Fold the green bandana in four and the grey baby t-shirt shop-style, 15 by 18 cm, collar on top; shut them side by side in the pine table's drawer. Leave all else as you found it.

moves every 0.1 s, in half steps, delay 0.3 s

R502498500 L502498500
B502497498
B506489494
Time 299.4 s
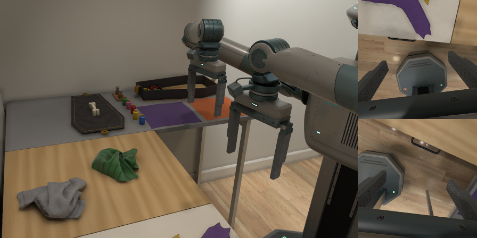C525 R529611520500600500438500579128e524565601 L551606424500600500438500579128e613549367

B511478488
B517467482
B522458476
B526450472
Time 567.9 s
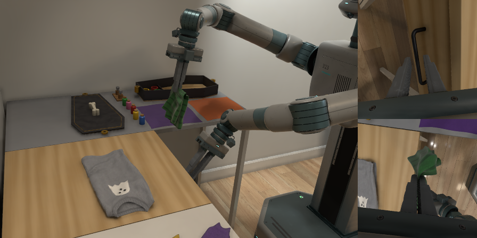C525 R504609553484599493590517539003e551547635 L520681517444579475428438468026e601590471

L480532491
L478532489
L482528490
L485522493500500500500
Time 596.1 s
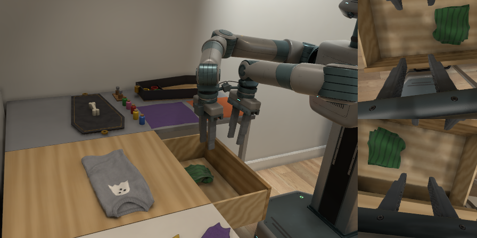C525 R535645514508600504543500410046e551569594 L560644526491599495456500590046e611562459

hold
R502498501 B502500500
B506500500
B512500500
B519500501
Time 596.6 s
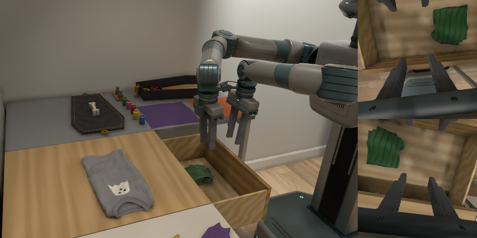C525 R535644514508600504543500410046e550569593 L560644526491599495456500590046e611562459

B526500501
B532500501
B537501501
B542501501
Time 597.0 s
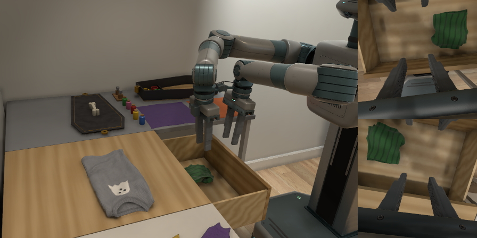C525 R527644510508600504544500410046e544569590 L552644523490599495456500590046e604562456

B546501501
B550500501
B553500502
B555501502
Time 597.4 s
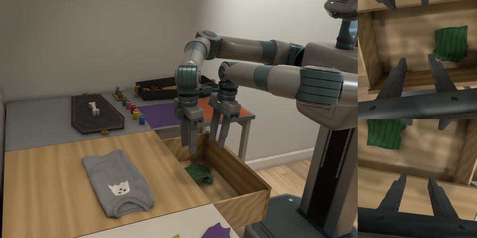C525 R513644504508600504544500410046e529569583 L538644516490599495456500590046e589562449

B556501502
B557501501
B557500502
B556501501
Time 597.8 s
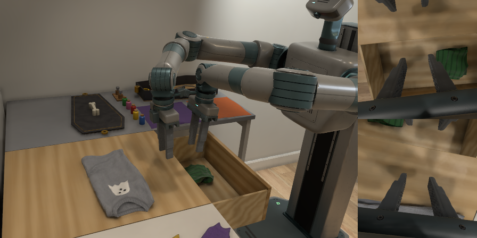C525 R493645494508600504544500410046e508569573 L518645506491599495455500589046e569562439

B554501502
B552501501
B549500502
B545500501
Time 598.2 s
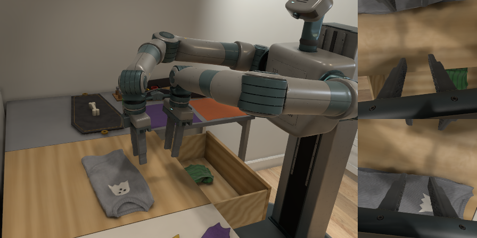C525 R472645484508600504545500410046e487569563 L497645496491599495455500589046e549562429

B540500501
B535501501
B529501501
B523500501
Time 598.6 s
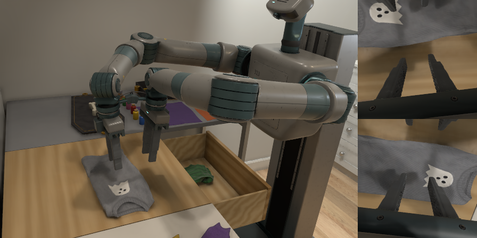C525 R455645475508600504545500411046e470569555 L480645488491599495454500589046e532562421

B516500500
B510500500
hold
hold
